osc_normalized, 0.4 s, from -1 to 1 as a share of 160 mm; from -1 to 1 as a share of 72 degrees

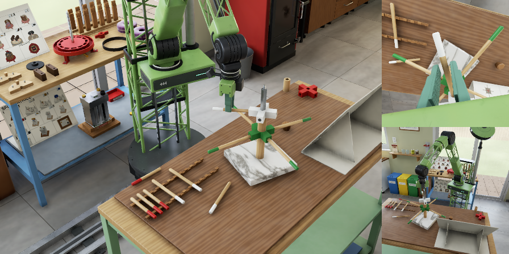R 846 -52 1051, 0 0 -100, -73 69 0, 21. Base. Camera 2073 -717 1972, -75 31 -58, 41 91 -4

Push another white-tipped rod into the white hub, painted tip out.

[0.017, -0.213, 0.150, 0.000, -0.001, -0.049, 0.60, 0.000, 0.000, 0.000]
